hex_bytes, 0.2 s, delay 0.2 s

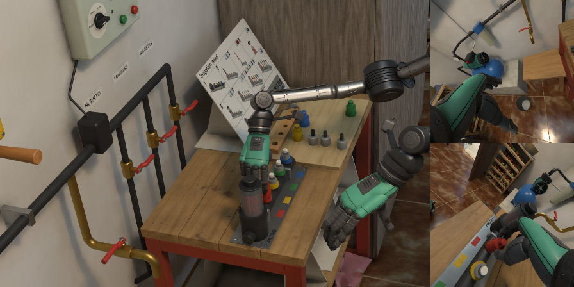R 4 1115 1515, -2 100 0, -24 0 -97, 23, tips 14 27 125, 24 66 126, 6 65 126, -10 40 66, -21 39 59. L 177 896 1039, 1 100 0, 99 0 15, 96, tips 15 12 123, 21 -106 124, 4 -106 125, -13 -107 122, -28 -104 102. Base. Camera 1970, -6 54 84, 99 11 0

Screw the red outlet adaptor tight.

80F7FC7FE8087F6D0DF0980580F7FE8008008008007F48028017FF7DF8078077EF800800800800800800000800800800800800800800800800800800800800800800800800800
